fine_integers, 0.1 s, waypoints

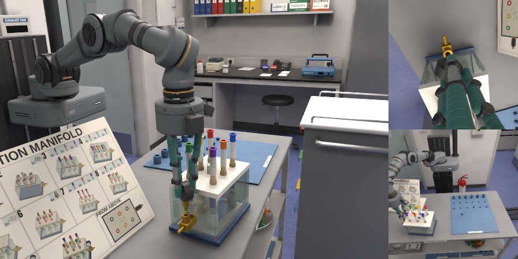R 668 -243 151, 0 0 -100, -91 -41 -1, 24. Base. Camera 971 -846 509, -39 87 -31, 91 40 -3
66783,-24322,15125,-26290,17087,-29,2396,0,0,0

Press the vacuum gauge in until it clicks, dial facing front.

66700,-24333,15942,-26781,16324,1,1395,5,-72,-1
